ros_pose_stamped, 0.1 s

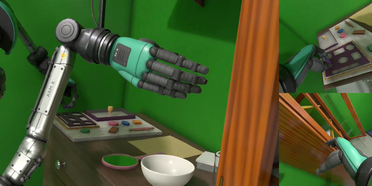R 487 -360 1190, 98 5 -18, 4 -100 -3, 96, tips 15 -12 123, 21 106 124, 4 106 125, -13 107 122, -28 104 102. L 308 619 846, 12 -14 -98, -91 -42 -5, 11, tips 15 -33 125, 24 -58 126, 6 -59 125, -10 -41 59, -22 -40 53. Base. Camera 260 -1123 1312, 18 96 -22, 98 -16 10
right_pose: {position: {x: 0.4866, y: -0.3603, z: 1.1900}, orientation: {x: -0.769, y: -0.008, z: -0.639, w: 0.025}}
right_gripper: {position: 0.0960}
right_thumb: {thumb_x: 0.0149, thumb_y: -0.0120, thumb_z: 0.1231}
right_index: {index_x: 0.0211, index_y: 0.1057, index_z: 0.1242}
right_middle: {middle_x: 0.0039, middle_y: 0.1063, middle_z: 0.1253}
right_ring: {ring_x: -0.0126, ring_y: 0.1067, ring_z: 0.1216}
right_little: {little_x: -0.0281, little_y: 0.1044, little_z: 0.1022}
left_pose: {position: {x: 0.3083, y: 0.6186, z: 0.8463}, orientation: {x: 0.838, y: -0.538, z: 0.089, w: 0.025}}
left_gripper: {position: 0.0110}
left_thumb: {thumb_x: 0.0148, thumb_y: -0.0326, thumb_z: 0.1246}
left_index: {index_x: 0.0238, index_y: -0.0585, index_z: 0.1258}
left_middle: {middle_x: 0.0061, middle_y: -0.0589, middle_z: 0.1253}
left_ring: {ring_x: -0.0097, ring_y: -0.0414, ring_z: 0.0591}
left_little: {little_x: -0.0216, little_y: -0.0405, little_z: 0.0533}
base: {forward: 0.0000, left: 0.0000, turn_left: 0.000}

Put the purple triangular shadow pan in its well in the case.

left_pose: {position: {x: 0.2956, y: 0.6369, z: 0.8430}, orientation: {x: 0.819, y: -0.564, z: 0.099, w: 0.032}}
left_gripper: {position: 0.0005}
left_thumb: {thumb_x: 0.0157, thumb_y: -0.0397, thumb_z: 0.1227}
left_index: {index_x: 0.0230, index_y: -0.0549, index_z: 0.1247}
left_middle: {middle_x: 0.0062, middle_y: -0.0556, middle_z: 0.1245}
left_ring: {ring_x: -0.0099, ring_y: -0.0408, ring_z: 0.0598}
left_little: {little_x: -0.0214, little_y: -0.0405, little_z: 0.0532}
base: {forward: 0.0000, left: -0.0001, turn_left: 0.000}
